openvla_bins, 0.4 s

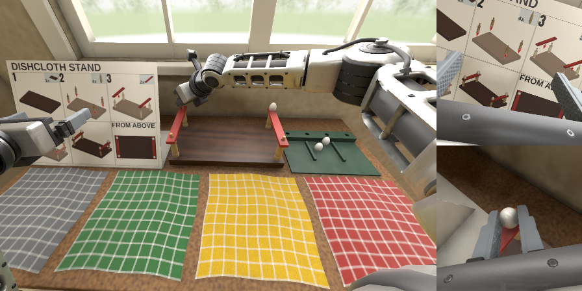R -122 -151 581, -56 13 82, 68 -49 54, 21. L -337 -59 348, -13 -50 86, 99 -9 10, 110. Base. Head -18 42. Camera 406, 0 -74 -67

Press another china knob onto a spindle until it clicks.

128 129 129 128 128 128 1 128 128 128 128 128 128 255 128 128 128 128 128
